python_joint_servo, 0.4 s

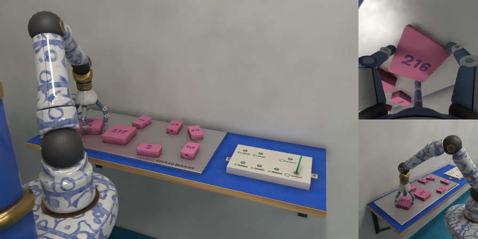R joints -46 29 -20 101 12 50 -3, 472 238 33, 4 2 -100, 92 39 4, 115, tips 0 -59 148, 60 34 147, -60 33 147. Torso joints 424. Base. Camera -530 -577 584, 85 35 -40, 38 -92 0
arm.servo_j([-0.799, 0.499, -0.351, 1.757, 0.208, 0.878, -0.045])
arm.gripper.move(0.115)
arm.move_thumb(0.000, -0.059, 0.148)
arm.move_index(0.060, 0.034, 0.147)
arm.move_middle(-0.060, 0.033, 0.147)
torso.move(0.424)
base.move(0.000, 0.000, 0.000)

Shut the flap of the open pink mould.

arm.servo_j([-0.792, 0.490, -0.340, 1.770, 0.201, 0.872, -0.083])
arm.gripper.move(0.097)
arm.move_thumb(0.000, -0.038, 0.146)
arm.move_index(0.023, 0.014, 0.145)
arm.move_middle(-0.023, 0.013, 0.145)
